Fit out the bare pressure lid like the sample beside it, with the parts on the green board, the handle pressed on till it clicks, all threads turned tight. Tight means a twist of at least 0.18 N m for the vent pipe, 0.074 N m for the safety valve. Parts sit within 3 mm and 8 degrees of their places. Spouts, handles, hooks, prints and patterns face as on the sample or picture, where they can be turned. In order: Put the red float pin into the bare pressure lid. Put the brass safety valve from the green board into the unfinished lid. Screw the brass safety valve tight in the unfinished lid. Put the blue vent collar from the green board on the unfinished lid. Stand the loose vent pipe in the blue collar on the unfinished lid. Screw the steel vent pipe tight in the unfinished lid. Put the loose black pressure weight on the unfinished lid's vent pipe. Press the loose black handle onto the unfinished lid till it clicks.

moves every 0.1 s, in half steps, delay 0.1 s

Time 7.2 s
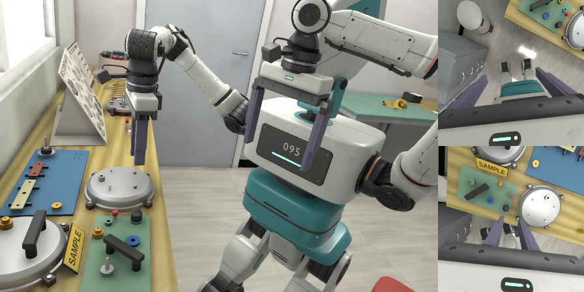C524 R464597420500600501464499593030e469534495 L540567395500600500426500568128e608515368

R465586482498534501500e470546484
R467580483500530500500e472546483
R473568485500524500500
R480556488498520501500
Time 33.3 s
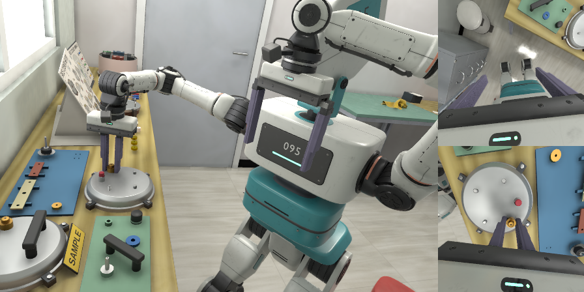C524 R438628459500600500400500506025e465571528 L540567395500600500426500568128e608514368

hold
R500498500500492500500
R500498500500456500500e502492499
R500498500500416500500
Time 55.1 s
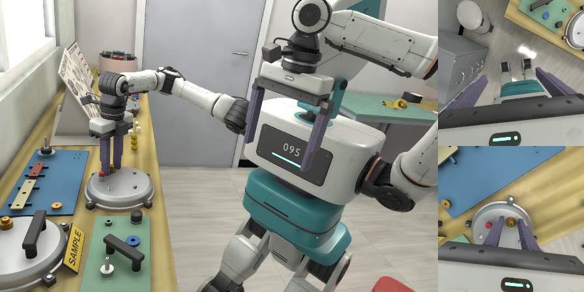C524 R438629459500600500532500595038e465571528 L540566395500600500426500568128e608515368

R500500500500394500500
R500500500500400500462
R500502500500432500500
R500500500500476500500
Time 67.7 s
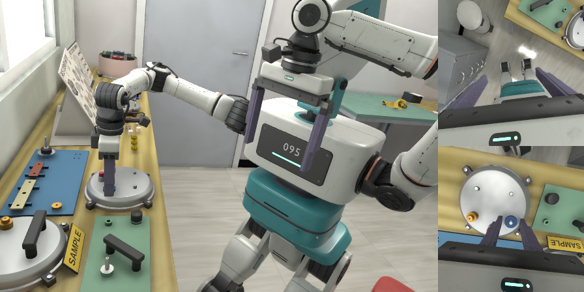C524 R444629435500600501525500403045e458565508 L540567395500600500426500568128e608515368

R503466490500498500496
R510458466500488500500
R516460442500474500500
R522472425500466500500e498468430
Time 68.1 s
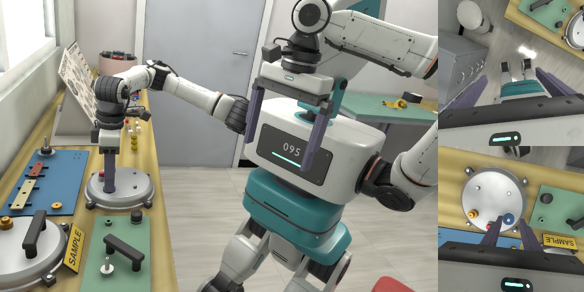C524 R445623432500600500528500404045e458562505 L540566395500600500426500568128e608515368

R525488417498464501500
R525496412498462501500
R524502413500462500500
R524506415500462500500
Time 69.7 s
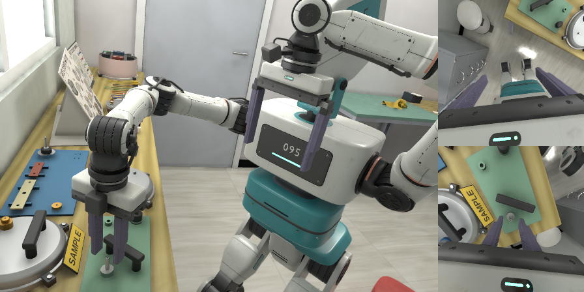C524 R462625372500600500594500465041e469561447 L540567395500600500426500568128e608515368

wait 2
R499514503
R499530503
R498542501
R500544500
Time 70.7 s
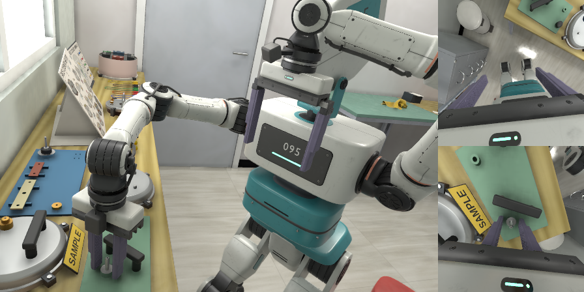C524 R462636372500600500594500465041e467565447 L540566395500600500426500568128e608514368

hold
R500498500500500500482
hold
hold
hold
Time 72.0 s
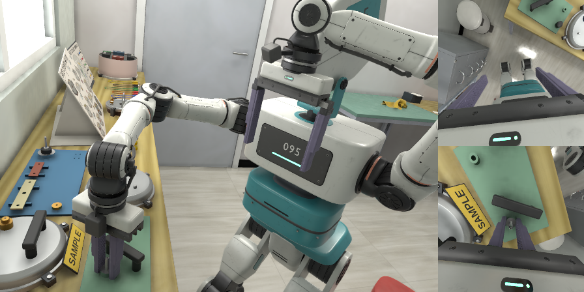C524 R462637372500600500594500465025e467566447 L540567395500600500426500568128e608514368

R498438507500490500500
R495424515500480500500
R491418532500472500500
R488424550500466500500
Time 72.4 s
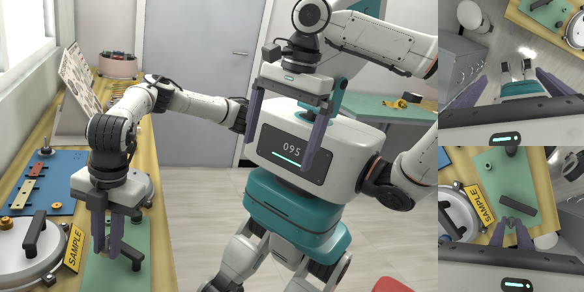C524 R461623375500600500597500475025e468561449 L540567395500600500426500568128e608514368

R480446568502464499500
R475470583502466499500
R473492590501466497500
R472506593501466497500
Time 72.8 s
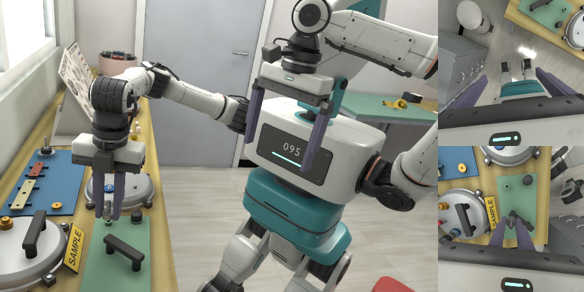C524 R457613390499600500600501501025e463556462 L540567395500600500426500568128e608515368

R472514593502466499500
R474516592502464499500e483512588
R474516592502464499500
R474516592502466499500
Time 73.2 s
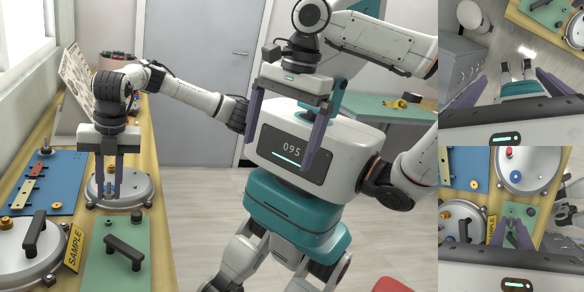C524 R451616410500600500596500528025e457558482 L540567395500600500426500568128e608515368

R475516588500468500500
R476518581500470500500
R481520566502474499500
R486518551502480499500
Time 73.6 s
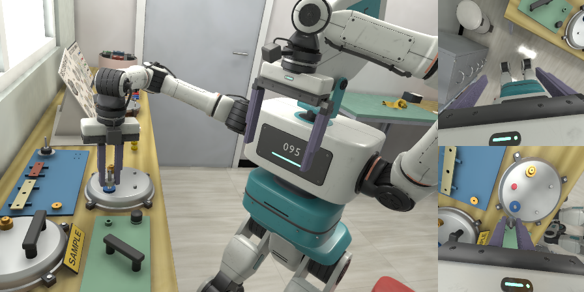C524 R446619429500600499587500549025e456564501 L540566395500600500426500568128e608515368

R491518532502488499500
R496516517500494500500
R498510505501496502500
hold
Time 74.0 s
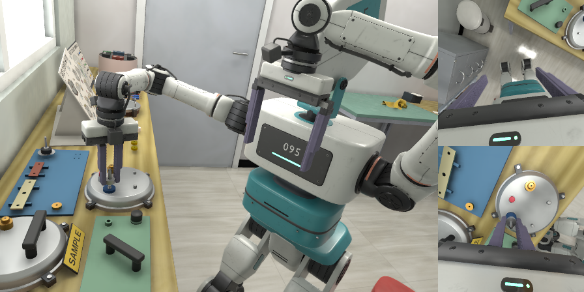C524 R444623435500600500582500557025e457567508 L540567395500600500426500568128e608515368

hold
hold
R500502500
R500506500
R500510500
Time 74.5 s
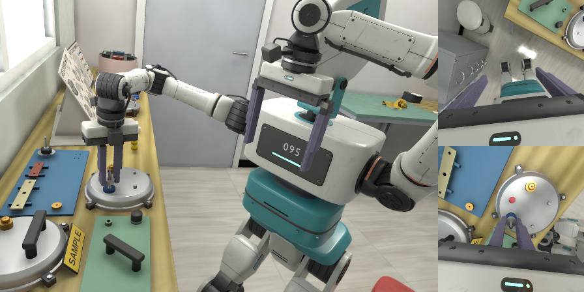C524 R444623435499600500582500557025e457567508 L540567395500600500426500568128e608515368

R500512500
R500512500
R500510500
hold
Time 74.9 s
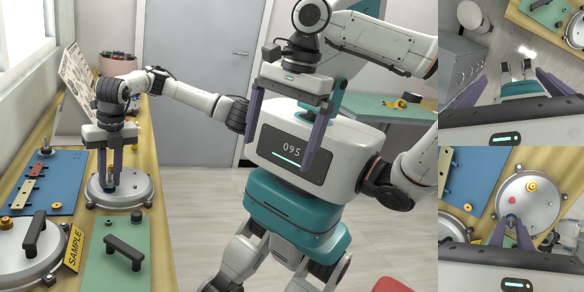C524 R444626435500600500582500557025e457568508 L540567395500600500426500568128e608515368

hold
R500504500499546498500
R500504500499590498500e501492497
R500504500500606500500
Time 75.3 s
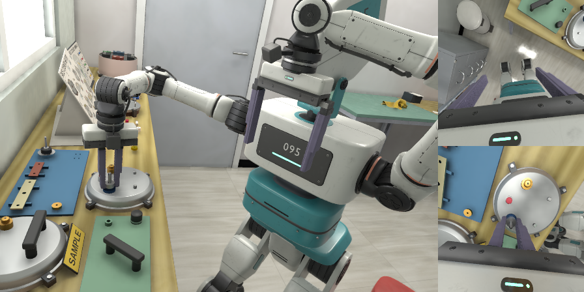C524 R444626435500600500593500537025e457568508 L540567395500600500426500568128e608515368

R500504500500608500500
R499504498500608500500
R499504498500608500500
R499504498500608500500e501490497
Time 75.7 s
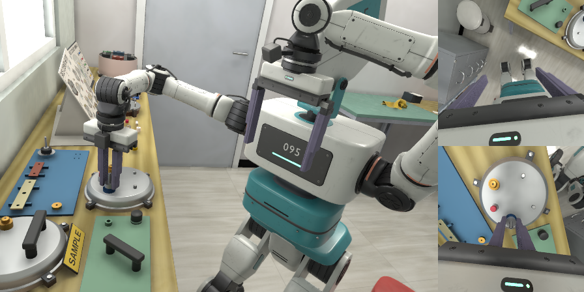C524 R444626435500600500592500460025e457567508 L540566395500600500426500568128e608515368

R499504498500610500500
R499504498500610500500
R500502500500608500500
R500502500500608500500
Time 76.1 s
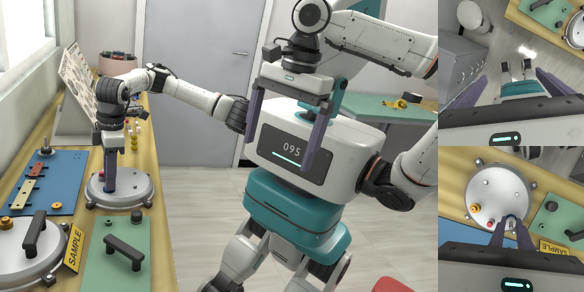C524 R444626435500600500534500406025e457566508 L540567395500600500426500568128e608515368

R500502500500608500500
R500502500500608500500e503490501
R500502500500608500500
R500502500500608500500
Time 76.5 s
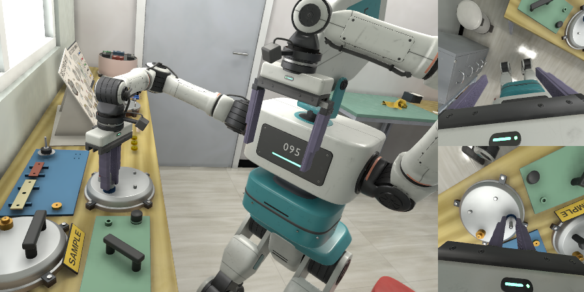C524 R444626435500600500456500410025e458565508 L540567395500600500426500568128e608515368

R500502500500608500500
R500502500500606500500
R500502500500600500500
R500502500500564500500e501496502
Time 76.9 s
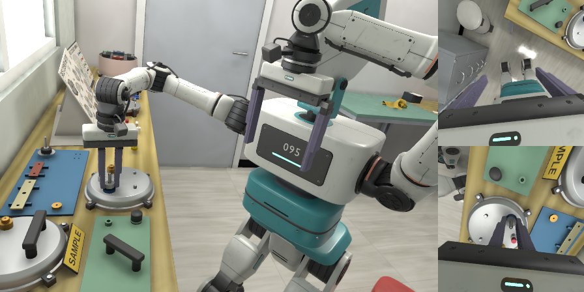C524 R444626435500600500405500468025e458565509 L540566395500600500426500568128e608515368

hold
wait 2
R500502500500500500510
R500502500500500500508
hold
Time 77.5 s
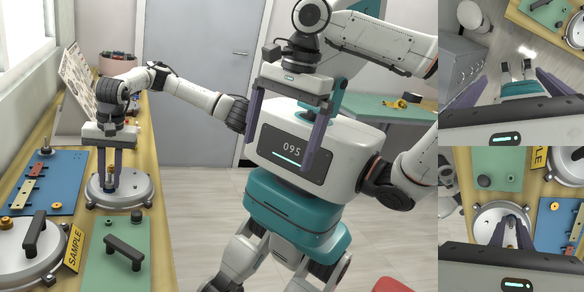C524 R444626435500600500401500487025e458564509 L540567395500600500426500568128e608514368

hold
hold
hold
R500498500500476500500
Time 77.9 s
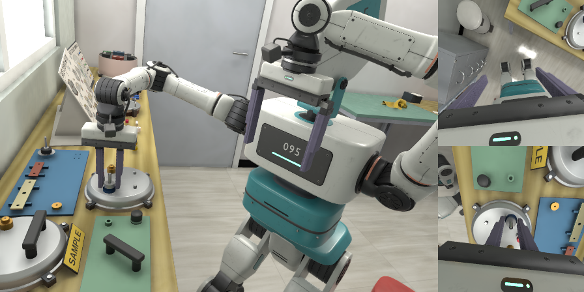C524 R444626435500600500401500487033e458564509 L540567395500600500426500568128e608514368

R500498500500432500500
R500498500500404500500
R499500498500394500500e500500500
R499500498500392500500
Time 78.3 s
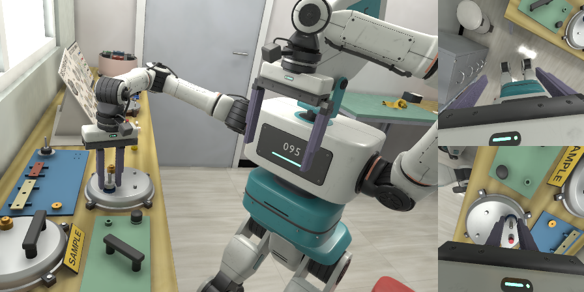C524 R444626435500600500420500439033e458565508 L540567395500600500426500568128e608514368

R500500500500394500500
R500500500500394500500
R500500500500392500500e501500502
R498498501498392501500
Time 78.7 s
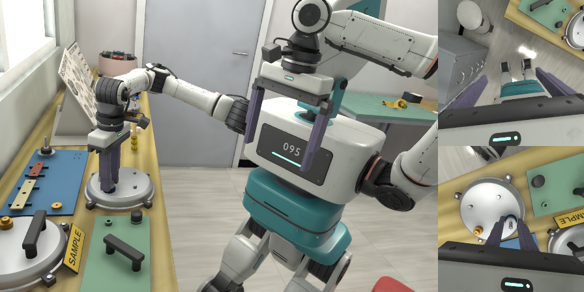C524 R444626435500600500488500401033e457566508 L540567395500600500426500568128e608515368

R500498500500394500500
R500502500500394500500
R500502500500392500500
R501500502500392500500e501500502
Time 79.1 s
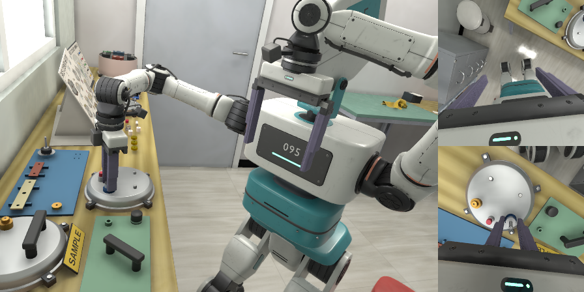C524 R444626435500600500563500423033e457567508 L540566395500600500426500568128e608515368

R500500500500394500500
R499500498500394500500
R500500500500394500500
R500500500500392500500e500500500
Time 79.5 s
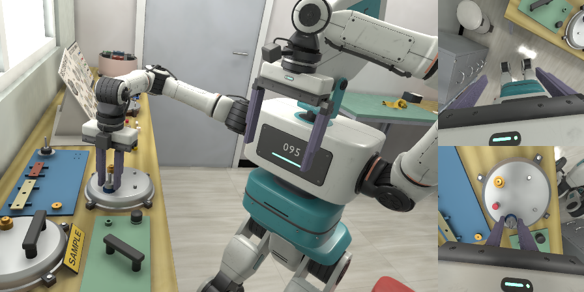C524 R444626435500600500600500491033e457567508 L540567395500600500426500568128e608515368

R500500500500392500500
R500500500500394500500
R500500500500394500500
R500500500500392500500e499500498
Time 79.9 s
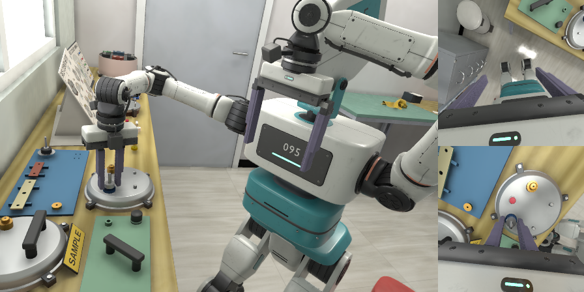C524 R444626435500600500576500566033e457568508 L540567395500600500426500568128e608515368

R500500500500392500500
R500500500500394500500
R500500500502394499500
R500500500500394500500e500500500
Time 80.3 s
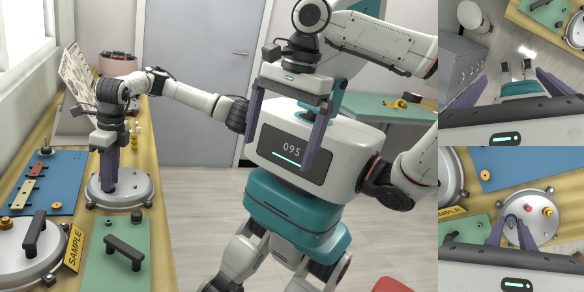C524 R444626435500600500505500600033e457569509 L540567395500600500426500568128e608515368

R500500500500392500500
R500500500500414500489
R500500500500452500500
R500500500500506500500
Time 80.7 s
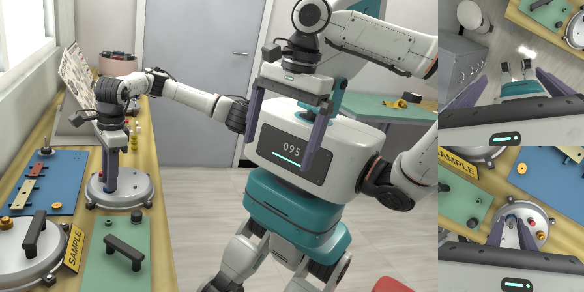C524 R444626435500600500441500581033e457569508 L540567395500600500426500568128e608515368

R500500500501564502500
R500502500500598500500e502490499
R500502500500606500500
R500502500500608500495
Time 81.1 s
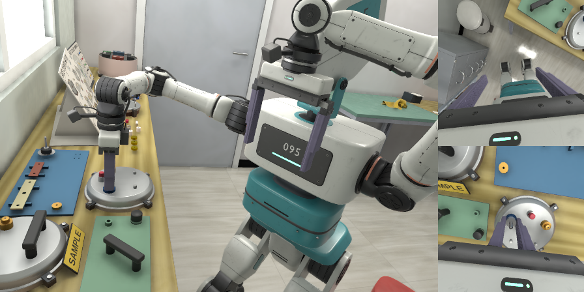C524 R444626435500600500486500599026e457569508 L540567395500600500426500568128e608515368

R500502500500608500500
R500502500500608500500
R500502500500608500500
R500502500500608500500e501496502
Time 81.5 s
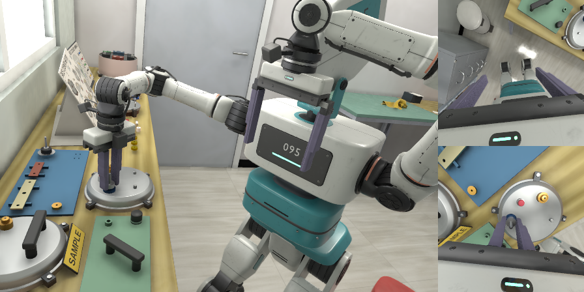C524 R444626435500600500562500579026e457568508 L540566395500600500426500568128e608515368

R500502500500608500500
R500502500500608500500
R500502500500608500500e501492497
R499502498500608500500
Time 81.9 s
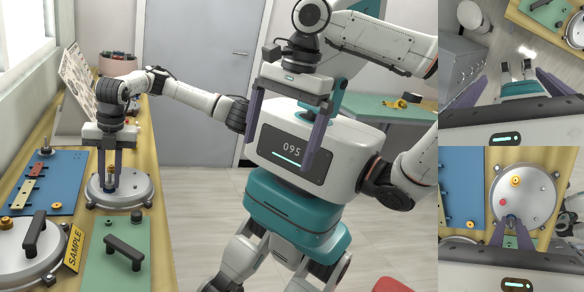C524 R444626435500600500600500510026e457568508 L540567395500600500426500568128e608515368

R499502498500608500500
R499502498500608500500
R500502500500608500500
R500502500500608500500e502490499
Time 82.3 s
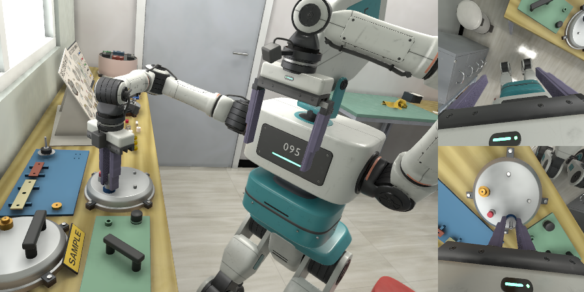C524 R444626435500600500576500435026e457567508 L540566395500600500426500568128e608515368

R499502498500608500500
R499502498500608500500
R499502498500608500500
R500502500500608500500
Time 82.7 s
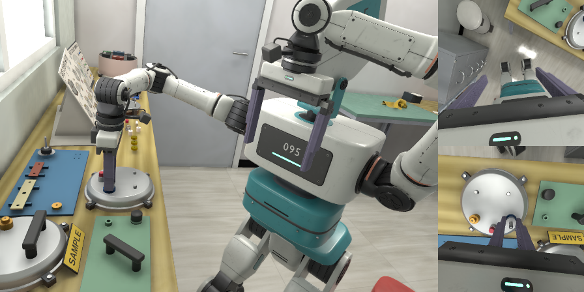C524 R444626435500600500505500400026e458566508 L540566395500600500426500568128e608515368

R500502500500608500500
R500502500500608500500e503490501
R500500500500608500500
R500500500500610500500
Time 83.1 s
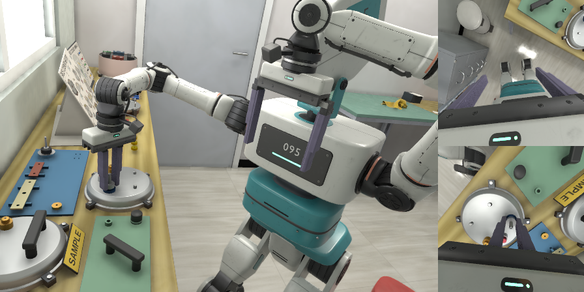C524 R444626435500600500431500427026e458565509 L540567395500600500426500568128e608515368

R500502500500608500500
R500502500500584500510
R500502500500542500508
hold
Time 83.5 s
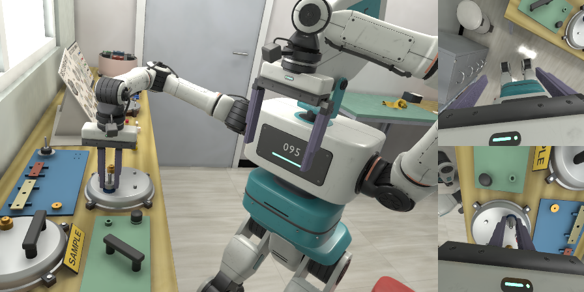C524 R444626435500600500401500487026e458565509 L540566395500600500426500568128e608515368

hold
hold
hold
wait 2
R500498500500456500500
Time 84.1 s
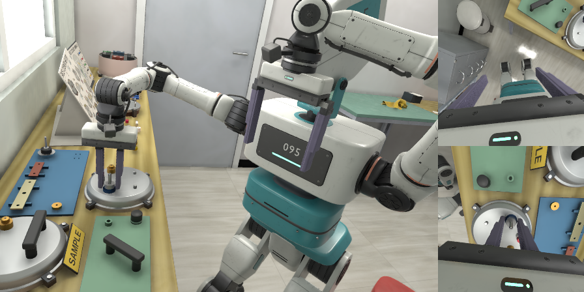C524 R444627435500600500401500488034e458565509 L540567395500600500426500568128e608515368

R500498500500410500500e499500498
R500500500500394500500
R499500498500394500500
R498500501500392500500
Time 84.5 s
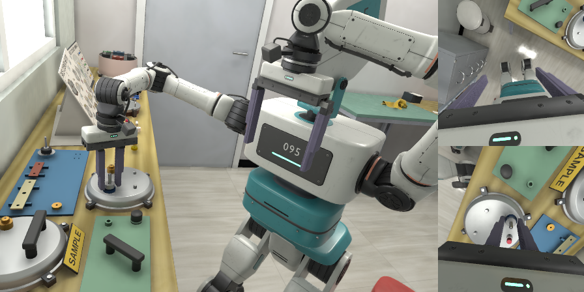C524 R444626435500600500426500432034e458565509 L540566395500600500426500568128e608515368

R500500500500392500500e500500500
R500500500500394500500
R500498500498392501500
R500500500500392500500
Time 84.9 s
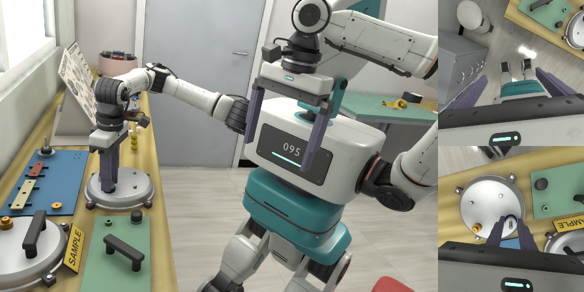C524 R444626435500600500498500400034e458566508 L540567395500600500426500568128e608515368

R500500500500394500500e500500500
R500502500500394500500
R500500500500392500500
R500500500500392500500
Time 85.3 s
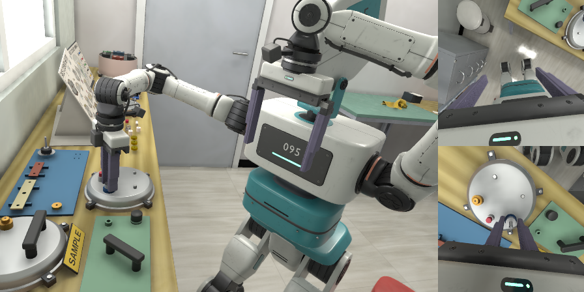C524 R444626435500600500570500429034e457566508 L540567395500600500426500568128e608515368

R500500500498392501500e501500502
R500500500500394500500
R500500500500394500500
R500500500500392500500
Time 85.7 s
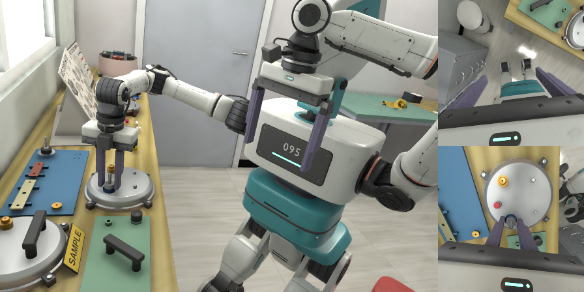C524 R444626435500600500600500501034e457567508 L540566395500600500426500568128e608515368

R500500500500392500500
R500500500500392500500e500498500
R500500500500394500500
R500500500500394500500
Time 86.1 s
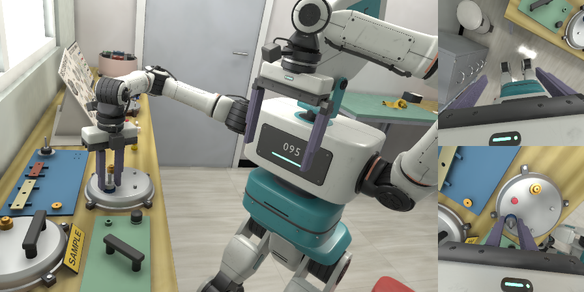C524 R444626435500600500568500573034e457568508 L540566395500600500426500568128e608515368

R500500500500392500500
R500500500500392500500
R500500500500394500500e500500500
R500500500502394499500
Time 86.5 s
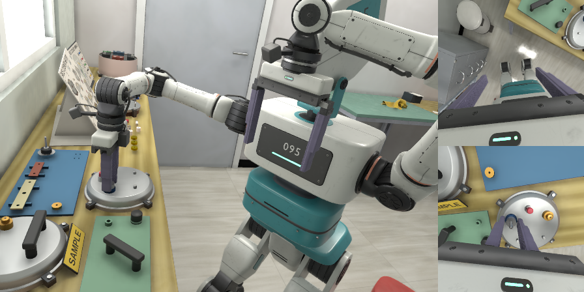C524 R444626435500600500495500600034e457569509 L540567395500600500426500568128e608514368

R500500500500400500489
R500500500500432500500
R500500500500476500500
R499500498501536502500
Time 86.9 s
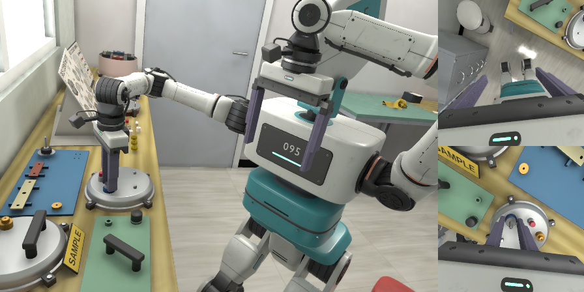C524 R444626435500600500440500580026e457570508 L540567395500600500426500568128e608514368

R500500500500584500500e502490499
R500500500500604500500
R500500500500608500495
R500500500500608500500
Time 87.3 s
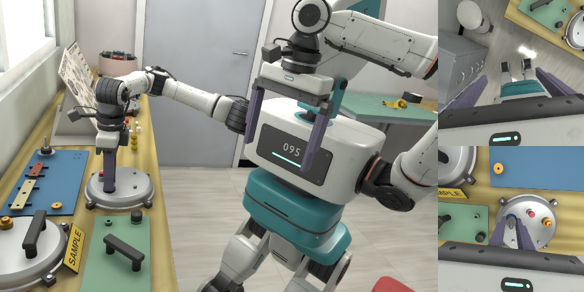C524 R444626435500600500496500600026e457568508 L540567395500600500426500568128e608515368

R500500500500608500500
R500500500500608500500
R500500500500608500500e501490497
R500502500500608500500
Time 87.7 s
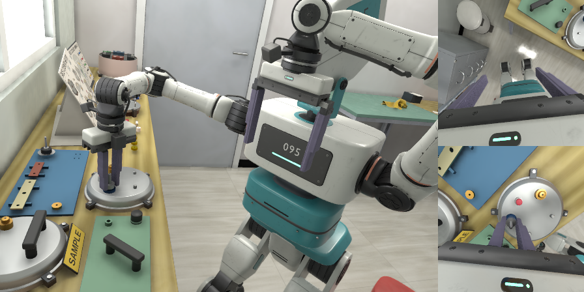C524 R444626435500600500569500572026e457569508 L540566395500600500426500568128e608515368

R500502500500608500500
R500502500500608500500
R500502500500608500500
R500502500500608500500e501492497
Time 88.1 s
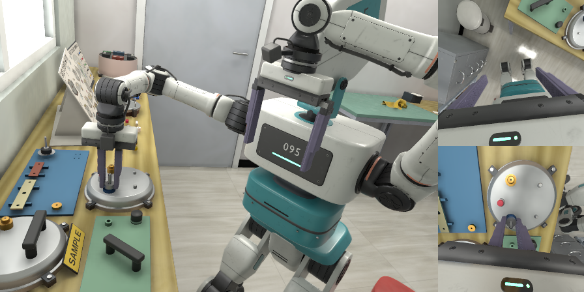C524 R444626435500600500600500499026e457568508 L540567395500600500426500568128e608515368

R500502500500608500500
R500502500500608500500
R500502500500608500500
R500502500500608500500
